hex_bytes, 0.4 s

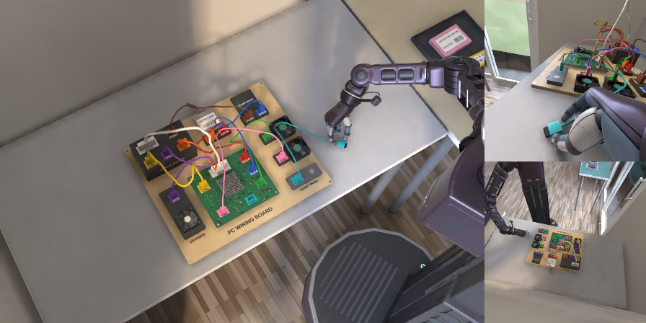R 342 1568 757, 20 84 -51, -92 -2 -39, 12, tips 13 23 104, 13 57 105, 5 36 56, -9 36 49, -19 34 44. Base. Camera 1583, 3 92 40, 100 -3 0

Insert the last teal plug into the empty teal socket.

7F0803817800800800D8080080080080080080080180782F8017F582E80B7FF81D800800800
